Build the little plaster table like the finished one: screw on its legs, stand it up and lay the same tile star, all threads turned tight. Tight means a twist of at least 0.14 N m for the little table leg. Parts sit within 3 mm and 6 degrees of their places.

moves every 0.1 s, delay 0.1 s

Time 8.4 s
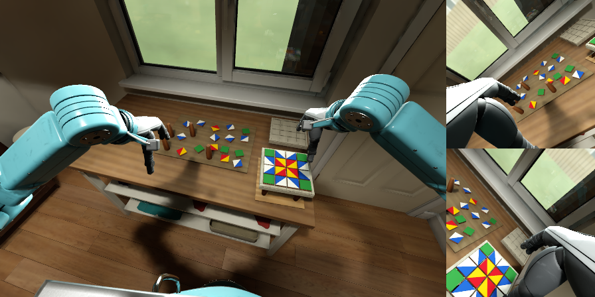C548 R558590337500600500510500599096t515488623i521606624m504606625e610571272 L457590328500600500490500401096t515512623i521394624m504394625e393577285 E505548

hold
B504499497
B516498491
B531495482
B544493475
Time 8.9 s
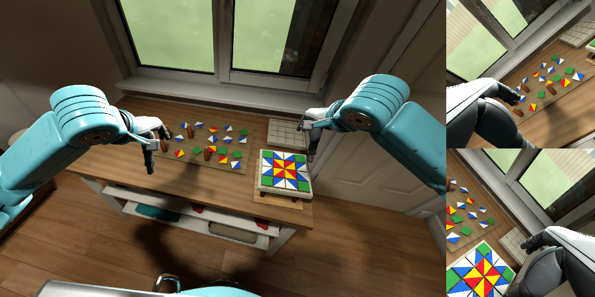C548 R558589337500600501510499599096t515488623i521606624m504606625e610571273 L457589329500600500490500401096t515512623i521394624m504394625e393577284 E505548

B552491470
B556491468
B554491469
B547492472
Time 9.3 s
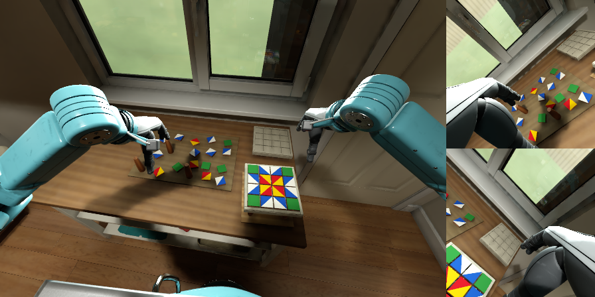C548 R558590337500600500510500599096t515488623i521606624m504606625e609571271 L457590328500600500490500401096t515512623i521394624m504394625e392577281 E505548

B536494479
B522497487
hold
hold
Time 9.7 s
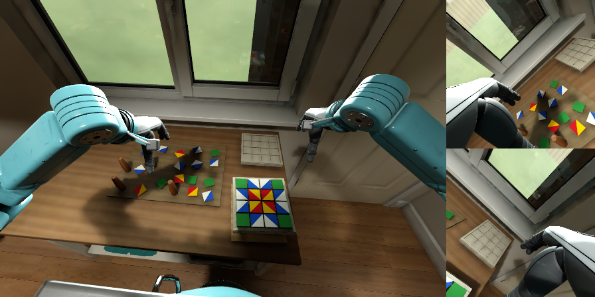C548 R558590337500600500510500599096t515488623i521606624m504606625e610571271 L457590328500600500490499401096t515512623i521394624m504394625e393577284 E505548

hold
hold
hold
hold
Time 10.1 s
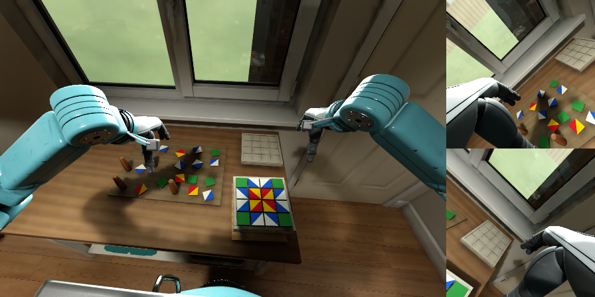C548 R558590337500600500510500599096t515488623i521606624m504606625e610571272 L457590328500600500490500401096t515512623i521394624m504394625e393577285 E505548

hold
hold
hold
R500501500 L500501500
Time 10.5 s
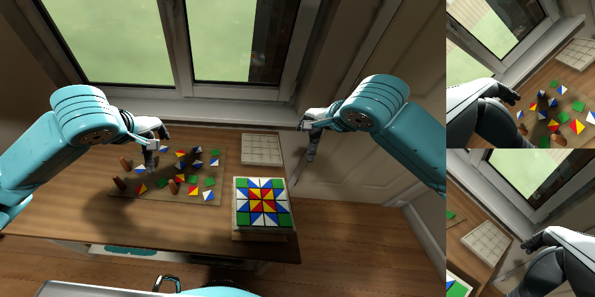C548 R558590337500600500510500599096t515488623i521606624m504606625e610571272 L457590328500600500490500401096t515512623i521394624m504394625e393577285 E505548

R500507500e496514501 L500507500e503511500
R500516500e492529502 L500516500e506524501
R500524501e491538502 L500524501e506532501
R500527501e492538501 L500527501e505533500
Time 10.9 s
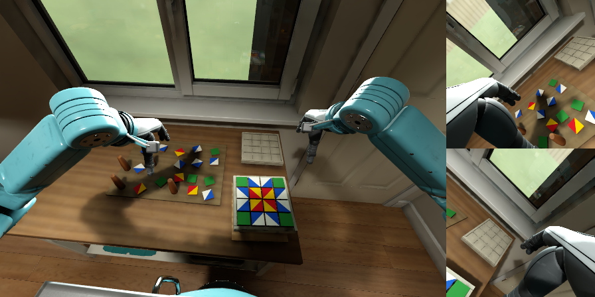C548 R558591336500600500510500599096t515488623i521606624m504606625e609573271 L457590327500600500490500401096t515512623i521394624m504394625e394577284 E505548

R500526500e492537501 L500526500e505532500
R500521499e493534503 L500522499e506530503
R500514500e492530507 L500514500e507527508
R500506500e493519505 L500505500e507516506
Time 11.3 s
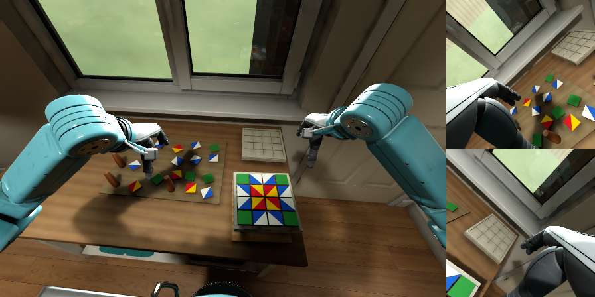C548 R558591333500600500510500599096t515488623i521606624m504606625e605579269 L457591324500600500490500401096t515512623i521394624m504394625e396581281 E505548

R500500500e495507502
hold
hold
hold
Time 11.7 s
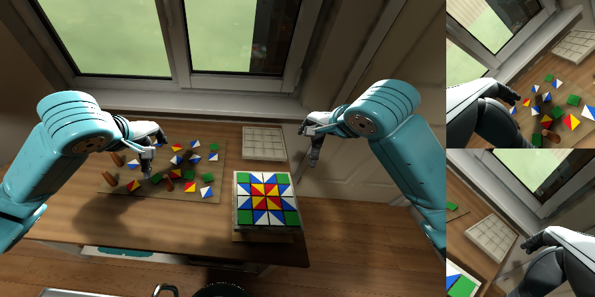C548 R558590333500600500510500599096t515488623i521606624m504606625e603582270 L457589324500600500490500401096t515512623i521394624m504394625e398584282 E505548

hold
Lt507496501i500497499m500499500
Lt537473501i501491496m500491499
Lt557443487i503475486m500478495
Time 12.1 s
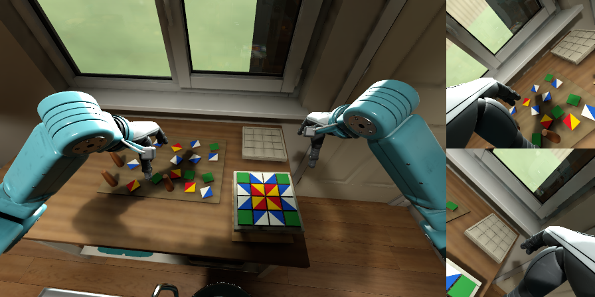C548 R558590332500600500510500599096t515488623i521606624m504606625e603582270 L457589324500600500490500401096t521509624i521393624m504393625e397584282 E505548

Lt548419466i505470479m500462483
Lt509414454i504473478m500465480
Lt485440464m500479484
Li501495495m500492492
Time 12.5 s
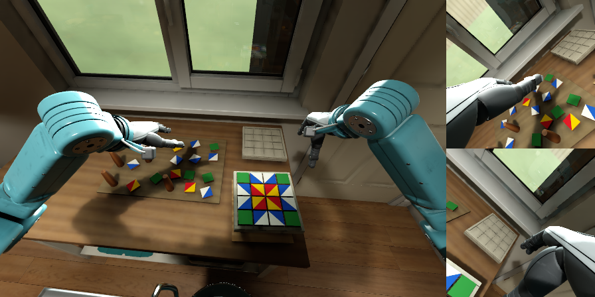C548 R558590332500600500510500599096t515488623i521606624m504606625e603582270 L457589324500600500490500401044t576415584i526363604m504351607e397584282 E505548

Lt490492497i499500500m500500499
Lt495506506i493524518m500525516
Lt492521512i490557526m500575515
Lt482534510i494578518m502599479
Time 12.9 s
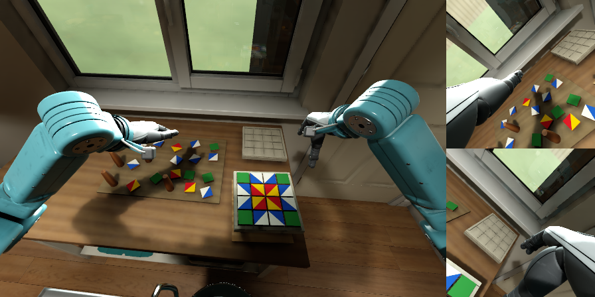C548 R558590332500600500510500599096t515488623i521606624m504606625e603582270 L457589324500600500490500401017t558403581i521375615m504366619e397584282 E505548

Lt471543500i498561505m502571453
Lt473534493m503529460
Lt482521493
Lt490511496i500504499m500502493
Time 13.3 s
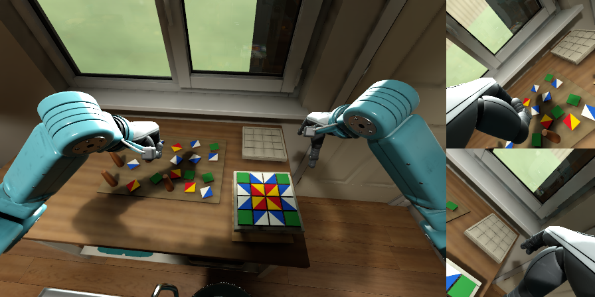C548 R558590332500600500510500599096t515488623i521606624m504606625e603582270 L457589324500600500490500401000t529449584i516446626m506456581e397584282 E505548

Lt497503498m500500495
Rt507504501i500503499m500501500 Lt498502499i500503499m500500496
Rt537527501i501509496m500509499 Li501504499
Rt557557487i503525486m500522495
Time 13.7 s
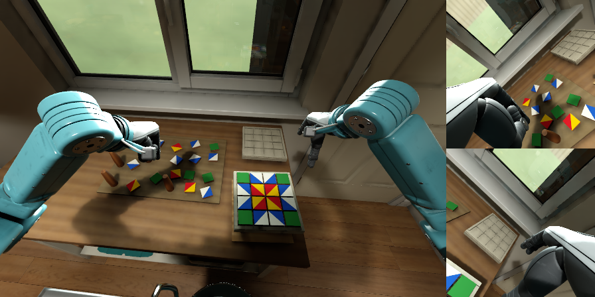C548 R558590332500600500510500599096t520491624i521607624m504607625e603582270 L457589324500600500490500401000t522455581i517450625m506457575e397584282 E505548

Rt549581466i505530479m500538483 Lt499501499
Rt509586453i504527478m500534480
Rt485560465m500521484
Rt479530482i501505495m500508492
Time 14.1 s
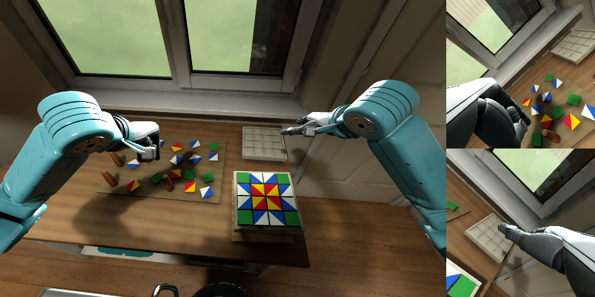C548 R558590332500600500510500599043t576584586i526637604m504648608e603582270 L457589324500600500490500401000t521456580i518452625m506457574e397584282 E505548

Rt488509496i499500500m500501499
Rt495494506i493477517m500479514
Rt492479512i490443526m500426519
Rt483465510i494423518m501400484
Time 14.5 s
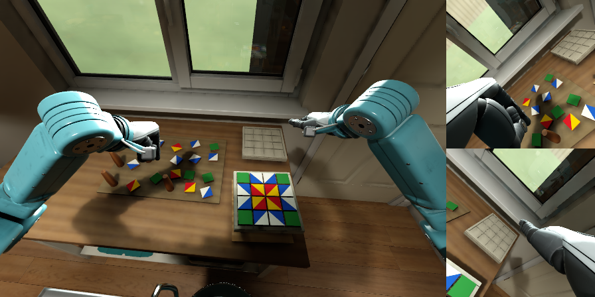C548 R558590332500600500510500599018t557597581i521624615m504637615e603582270 L457589324500600500490500401000t521456580i518452625m506457574e397584282 E505548

Rt471457500i498440504m502423454
Rt473464495i501470498m501468455
Rt483479494i500491498
Rt491490497m501499494
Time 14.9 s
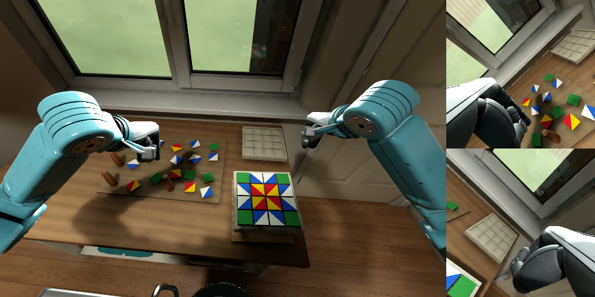C548 R558590332500600500510500599000t528551585i517555626m505544577e603582270 L457589324500600500490500401000t521456580i518452625m506457574e397584282 E505548

Rt496497498i500498499
R505503508500501503500t497497498i501494498 L507500507500499498500e502497505
R512507521501502507500i500496499 L518500518500498495500e506491513
R519517533502504512500 L530505530500498492500e511491518
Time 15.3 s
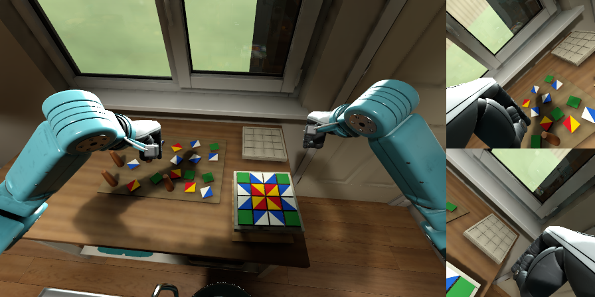C548 R559591335497600500511500599000t521545581i517550625m506543574e603582270 L459589326502600500491500400000t521456580i518452625m506457574e398583283 E505548

R523529541503505515500i500498500 L538511538500497489500e521500517
R524539542504506517500 L542518541500496488500e529510512
R524544540505506517500 L543523541501496487500e532515508
R522549536506506517500 L541528540501496487500e531516504
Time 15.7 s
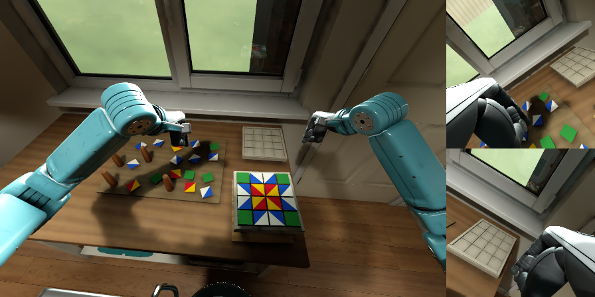C548 R568603351476597505518500598000t521544580i517548624m506543574e604586265 L475595341517599499496500400000t521456580i518452625m506457574e406583289 E505548

R520552534506506518500 L540532539502496487500e531516502
R518553530506506517500 L539534538502495487500
R515552525506506515500 L538537537502495487500
R510546517505505510500 L536540536502496487500
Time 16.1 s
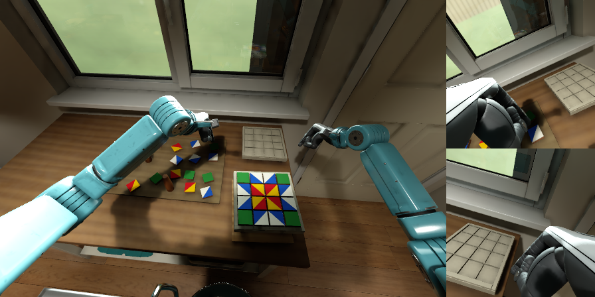C548 R575624365454587514526498596000t521544580i517548624m506543574e599592262 L493607357534594502502501400000t521456580i518452625m506457574e419589291 E505548

R505538508503503505500 L535543534503496487500
R502524503 L532544530503495488500
R500511500 L528545526502496489500
L519542519502497492500
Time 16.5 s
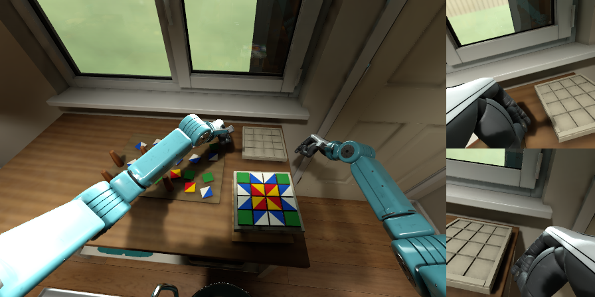C548 R577637369448583519530497595000t521544580i517548624m506543574e594594264 L508625371550587506508502400000t521456580i518452625m506457574e434593290 E505548

L510536510502498495500
L504525503
hold
L500503500
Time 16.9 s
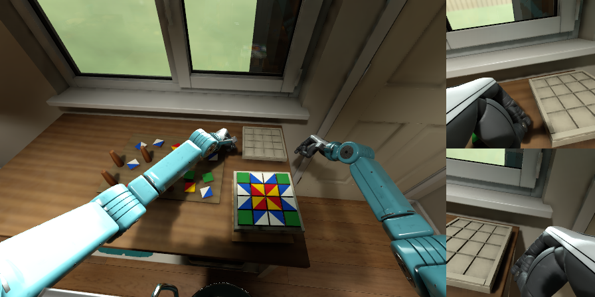C548 R577637368448583519530496595000t521544580i517548624m506543574e594595263 L512637375555583509510503401000t521456580i518452625m506457574e442594289 E505548

hold
hold
R494507502 L506507499
R488515503501500501500 L512515499
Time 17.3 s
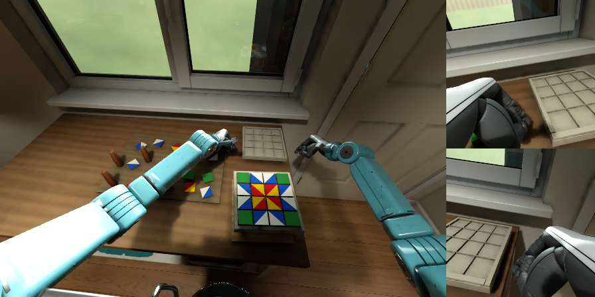C548 R577638368448583519530496595000t521544580i517548624m506543574e594595263 L512638375555583509511504401000t521456580i518452625m506457574e443594289 E505548

R487517503 L512518499500499500500
R490515501500500500500 L510514500
R490509500 L509509499
R490505501 L509504499
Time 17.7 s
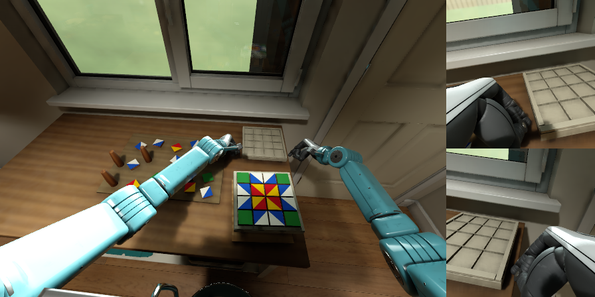C548 R572644369448583520530496595000t521544580i517548624m506543574e590596265 L517644375555583509512503401000t521456580i518452625m506457574e448594288 E505548

R490502501 L510502499e506495504
R490500501 L510500500e505493505
R489500501 L509500499e504495504
R488500501i500499500 L510499498e504497503
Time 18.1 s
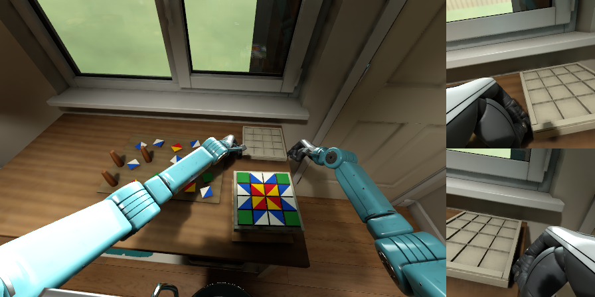C548 R570645370449584520531496595000t521544580i517550625m506543574e588597265 L519645375554584510512504401000t521456580i517452625m506457574e451593290 E505548

R489494501i500499500 L510494498
R489486501i500497499 L510485498
R490474501 L510473498i501504499
R490466500i501492498 L509464497
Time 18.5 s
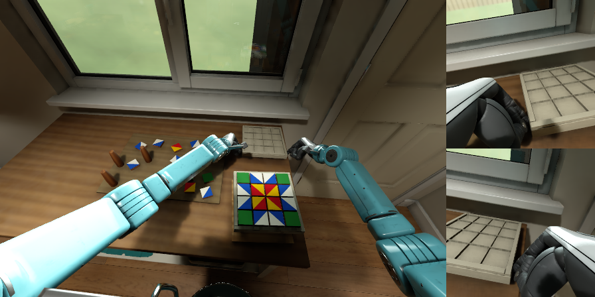C548 R569641370449584520531496595000t521544580i516554626m506543574e589597264 L519641375553584510513504401000t521456580i516448626m506457574e450592290 E505548

R491459500i502490497 L509458497i501506498
R491456501i502489497 L510455497i501507498
R491456501 L510456497e495491509
R491460501i501493498 L510459497i501508498e496490509
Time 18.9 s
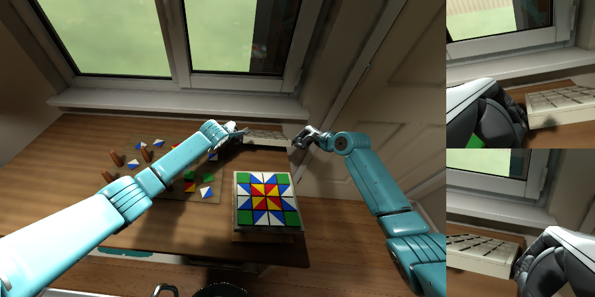C548 R569625370450584520531496595000t521544580i517549625m506543574e592595264 L519625375553584510513504401000t521456580i516446626m506457574e446591292 E505548

R490468501i501493497 L510468496i502509497
R490475500 L509474496i502510497
R490478500 L510478496i502509497
R490478501i501494498 L511478496i501508497
